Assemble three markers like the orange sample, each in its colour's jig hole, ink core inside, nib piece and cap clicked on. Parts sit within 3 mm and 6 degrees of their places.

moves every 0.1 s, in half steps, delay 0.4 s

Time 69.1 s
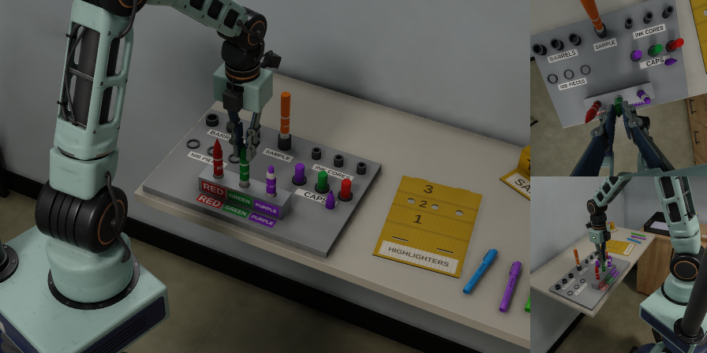C542 R497782572500600501589500454014e453657518

R500504500500500500514
hold
hold
hold
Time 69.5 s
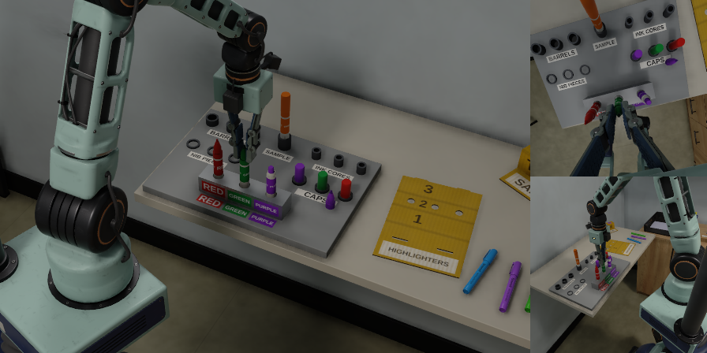C542 R497784572500600500589500454014e454658519

R500498500
R500488500
R500472500
R500452498
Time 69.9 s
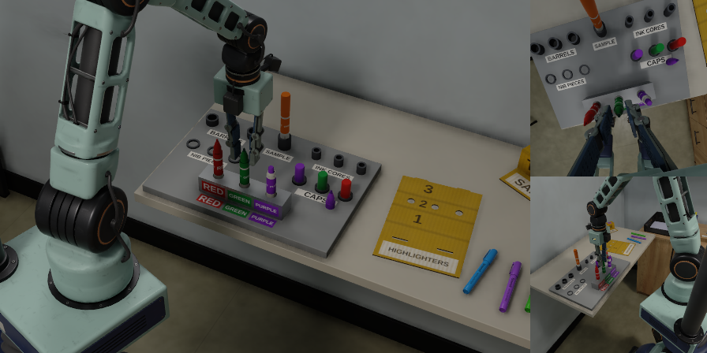C542 R497784572500600501589500454028e454658519

R504440499
R518452498
R537474493
R564504491
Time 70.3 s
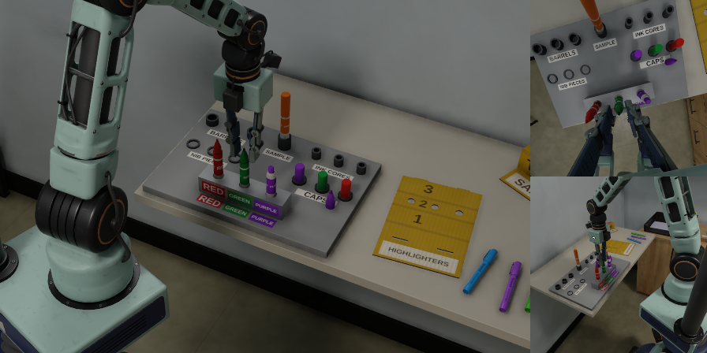C542 R497780572500600501589500454028e452656516

R584528489e538522540
R593544486
R593552484
R591556485
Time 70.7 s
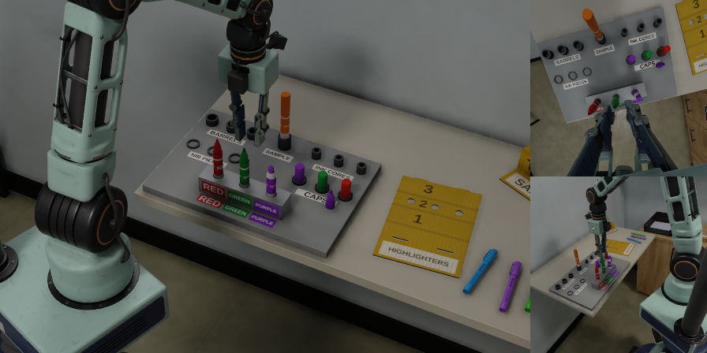C542 R502771571500600501589500455028e453656515

R587562486500500498500
R579562488
R568558490
R544544494
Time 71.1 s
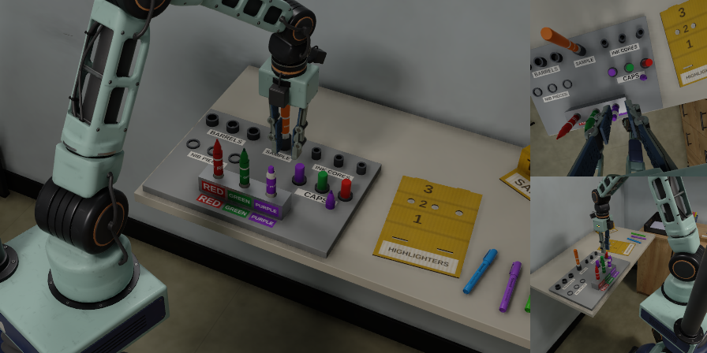C542 R522781568499600500589501454028e466664524

R524532496
R510514498
R502504500
hold
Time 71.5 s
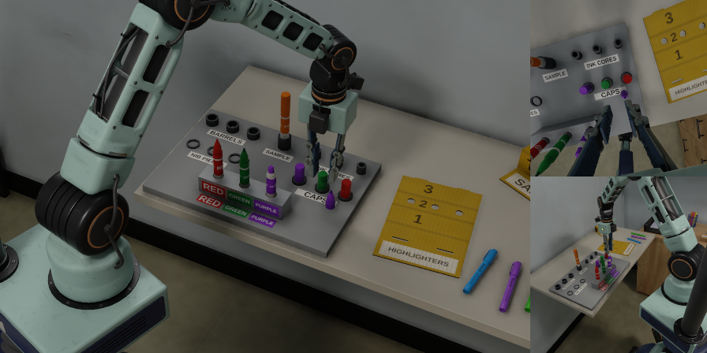C542 R538793566499600500589501454028e477672530

hold
R499508502
R499516502
R499528502
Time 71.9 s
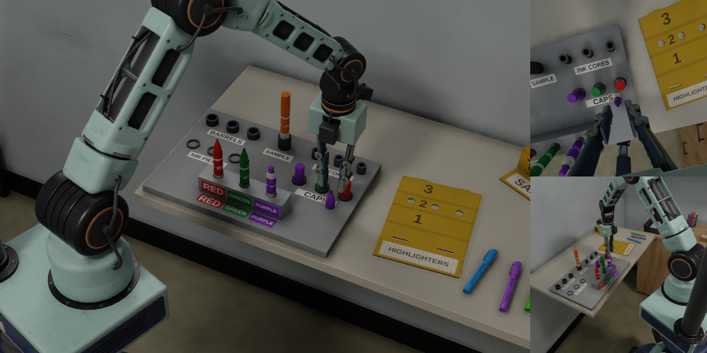C542 R540796566500600500589500454028e479673531

R500536500
R500536500
R500532500
R500522500
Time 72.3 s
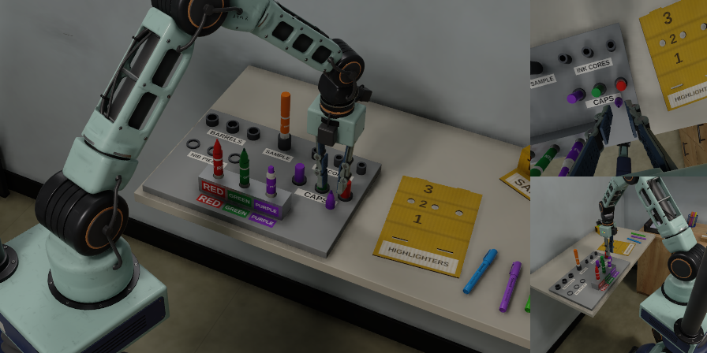C542 R540799566500600500589500454028e480675532

R500512500
hold
hold
R500500500500500500478
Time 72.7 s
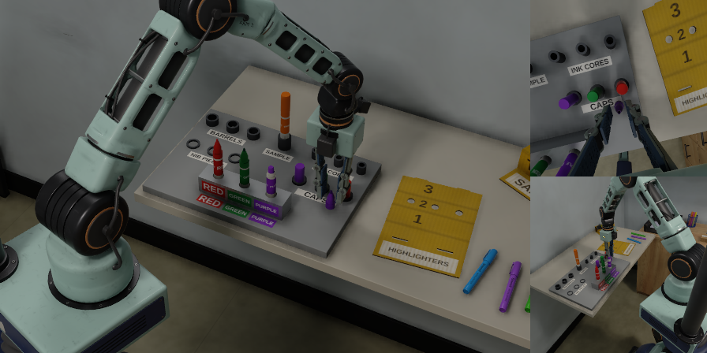C542 R540806566500600500589500454028e482678534

hold
hold
hold
hold
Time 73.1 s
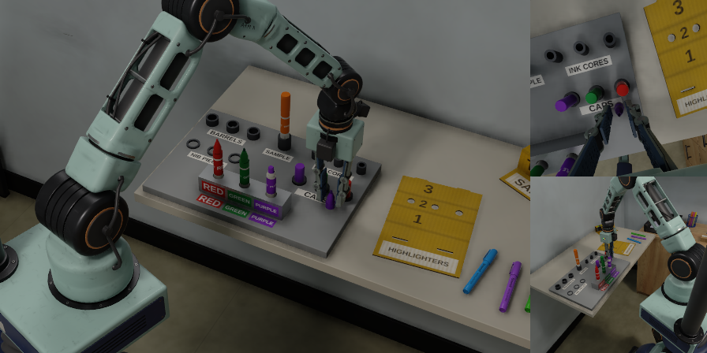C542 R539807566500600500589500454028e482678534

hold
R500498500
R500486498
R496470499
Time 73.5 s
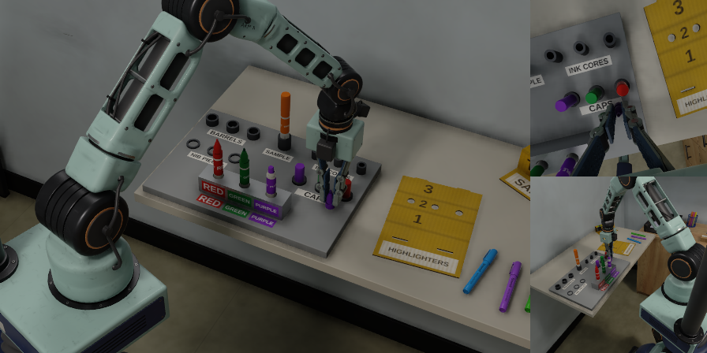C542 R539807566500600500589500454014e482678534

R484444500
R471424499
R452412497
R436414497
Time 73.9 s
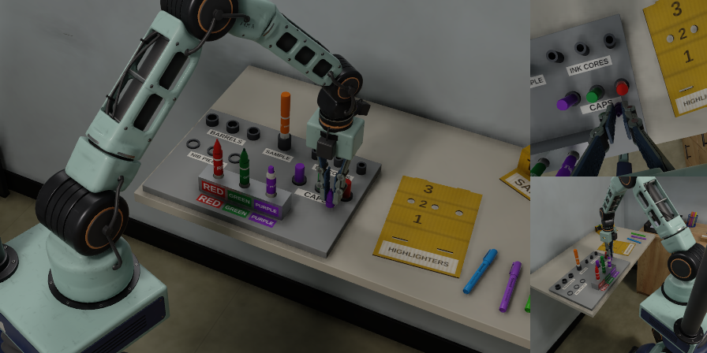C542 R539804566500600500589500454014e481676533

R424420499
R419430498
R421450498
R428470498
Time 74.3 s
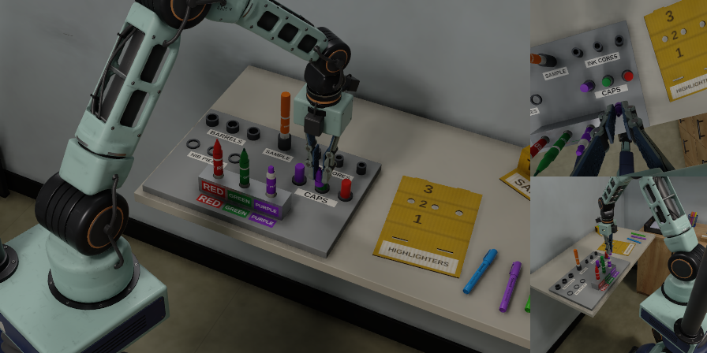C542 R530786566501600501589500454014e469665525

R451496499
R475512500
R492514500
hold
